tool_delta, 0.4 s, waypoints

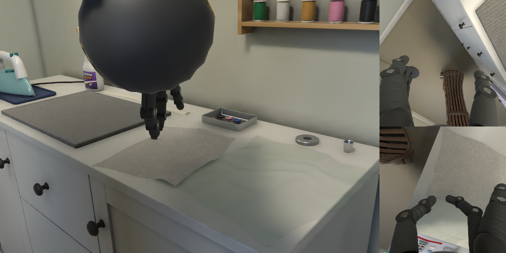R -67 220 618, 0 100 0, 17 0 99, 18, tips 0 -23 144, 23 100 132, 0 13 144, -23 100 132. L -695 85 863, 0 100 0, 100 0 3, 126, tips 0 76 145, 23 -74 147, 0 -74 147, -23 -74 147. Camera 314, -1 34 94, 100 4 0

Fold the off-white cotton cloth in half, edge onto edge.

R527505514499500537507t500500501i500502498m500507503r500503497
